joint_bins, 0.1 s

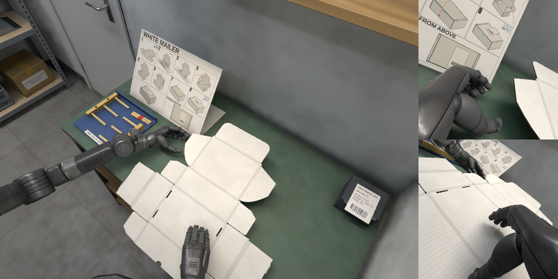R joints 42 71 -62 122 34 -21 38, 455 -194 17, 33 29 -90, 74 50 44, 96, tips 15 -13 123, 21 106 124, 4 106 125, -13 107 122, -28 104 102. L joints 49 18 -37 62 60 -21 51, 721 85 42, 36 -86 -37, -93 -37 -6, 55, tips 15 -12 124, 21 -82 125, 4 -82 125, -12 -83 122, -28 -85 109. Torso joints 268. Base. Camera 332 -366 862, 46 38 -81, 64 -77 0

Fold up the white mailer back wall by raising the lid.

128 128 128 128 128 128 128 255 128 128 128 128 128 128 128 128 128 128 128 128 128 128 128 128 120 130 125 116 128 134 146 128 128 128 128 128 128 128 128 128 128 128 128 128 128 128 128 128 128 128
